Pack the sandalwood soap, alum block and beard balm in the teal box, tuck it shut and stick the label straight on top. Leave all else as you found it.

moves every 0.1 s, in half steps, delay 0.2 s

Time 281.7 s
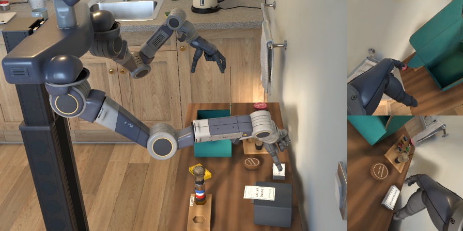C529 R576737587537593494517500599092t515493625i524600625m506600625r490541567l479539560e480694557 L523696688500600500401500511096t515511623i523394624m506395625r490460566l479461559e451699719

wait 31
R496500498
R496504498
R496512498
R496524498
R494534498t500503500i500496500m500496500
R494536496t500504500m500495500
R494534496t500501500i500499500m500499500
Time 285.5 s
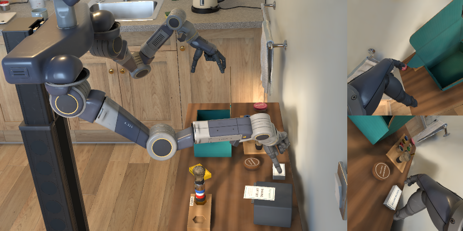C529 R576740587537593494517500599092t515493625i524600625m506600625r490541567l479539560e480694557 L523696688500600500401500511096t515511623i523394624m506395625r490460566l479461559e451699719

R494524498t500506501i500497501m500497500r500500498l500500499
R496514500t500501500i500499500m500499500r500500499
Rt500505500i500497500m500497500r500500499
R496500498t500507501i500496500m500496500r500500497l500500497
Rt500498499i500501500m500501500r500500501l500500501
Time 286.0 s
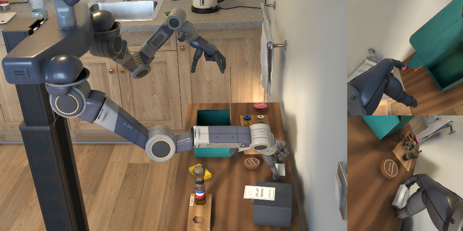C529 R575747587537593494517500599082t515499625i524595626m506596625r490541566l479539559e479696558 L523696688500600500401500511096t515511623i523394624m506395625r490460566l479461559e451699719

Rt500500499i500497500m500495500
hold
Rt500503500
Rt500505500i500497500m500495500
Ri500496500m500495500
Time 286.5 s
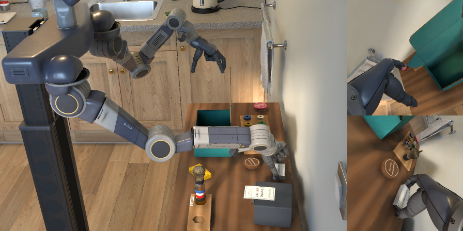C529 R575748587537593494517500599074t515502624i524591626m506590625r490541566l479539560e479696558 L523696688500600500401500511096t515511623i523394624m506395625r490460566l479461559e451699719

Rt500504500m500495500
Rt500499500i500496500m500501500
Rt500502500i500501500m500499500
Rt500507500i500499500m500497499r500500499l500500499
Rt500512500i500497500m500494499r500500497l501500497
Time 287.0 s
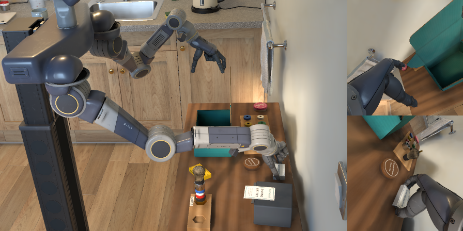C529 R575748587537593494517500599068t515504624i524587626m506587626r490541566l479539560e479696558 L523696688500600500401500511096t515511623i523394624m506395625r490460566l479461559e451699719

Rt500513500i500495500m500494499
Ri500494500m500493500r500500497l501500497
Rr500500497
Rl500500498
Rm500493499r500500497l500500498
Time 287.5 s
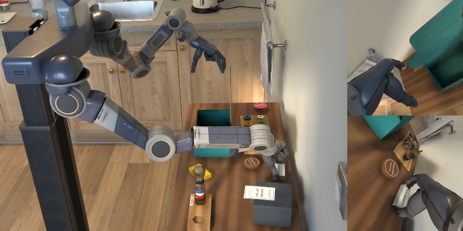C529 R575748587537593494517500599066t515506624i524587626m506587625r490541563l479539556e479696558 L523696688500600500401500511096t515511623i523394624m506395625r490460566l479461559e451699719

hold
Ri499495500r500500497l500501498
R498496500
hold
Rr499501498l500501498
hold
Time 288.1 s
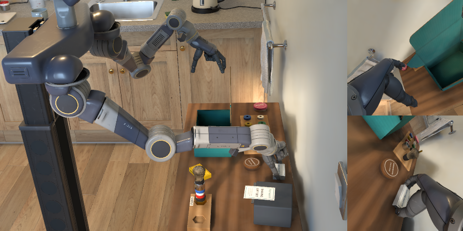C529 R575748587537593494517500599066t515506624i523587626m506586625r491540558l479540553e479696558 L523696688500600500401500511096t515511623i523394624m506395625r490460566l479461559e451699719

hold
Rr500502499
hold
hold
R496498498
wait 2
R496486498
R494474498
R484458495
R467448490500498498500
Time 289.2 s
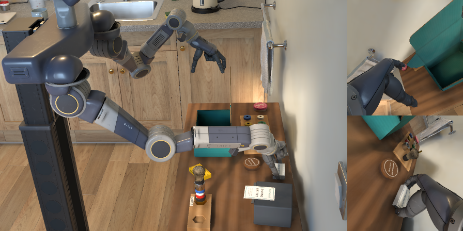C529 R575747587537593494517500599066t515506624i523587626m506586625r490543556l478541551e479696558 L523696688500600500401500511096t515511623i523394624m506395625r490460566l479461559e451699719

R441452486500498496500
R417460481500500496500
R402466478500500496500
R398468476500500496500
R396470476500500496500
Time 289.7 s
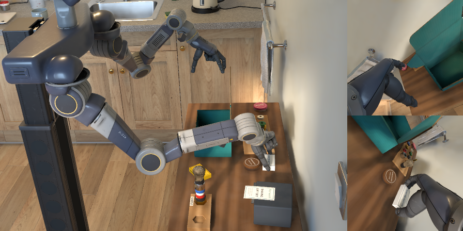C529 R563735585539592494516500599066t515506624i523587626m506586625r490543556l478541551e469707554 L523696688500600500401500511096t515511623i523394624m506395625r490460566l479461559e451699719

R398472478500500496500
R403472490500498496500
R410472508500498496500
R422472535498496498500
R436474562498496498500
